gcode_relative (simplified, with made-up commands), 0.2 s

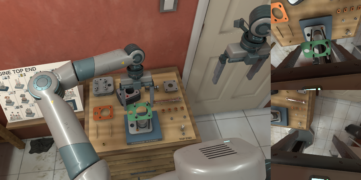R 454 -260 384, 0 0 -100, 0 -100 0, 128. L 488 110 212, -32 0 -95, 0 -100 0, 111. Base. Camera -5 151 1017, 59 -4 -81, -12 -99 -4

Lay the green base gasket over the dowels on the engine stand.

T2 G91 G1 X-0.1 Y0.8 Z-33.7 A0.0 B0.0 C0.0 S105.0
